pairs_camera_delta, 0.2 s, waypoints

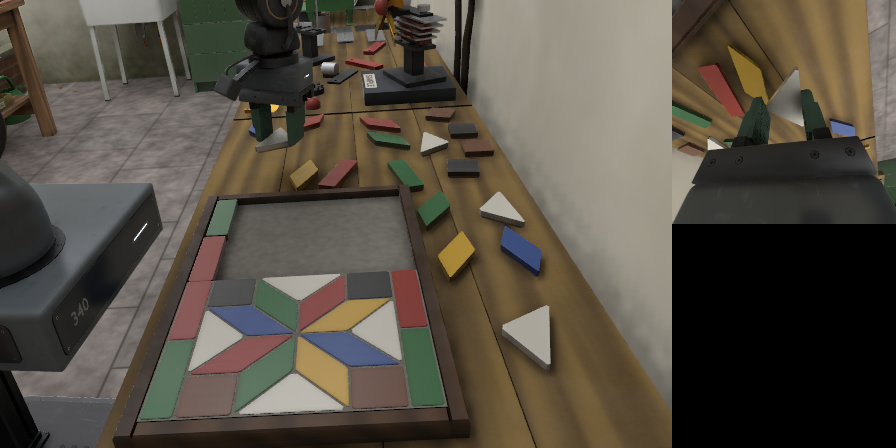R -83 -136 863, 3 86 50, -94 -15 32, 41. Camera 365, -6 -86 -50

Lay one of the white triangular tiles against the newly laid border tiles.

position x=-7 y=+27 z=-48 rotation rx=-0.1 ry=-5.0 rz=-1.6 grip=-6
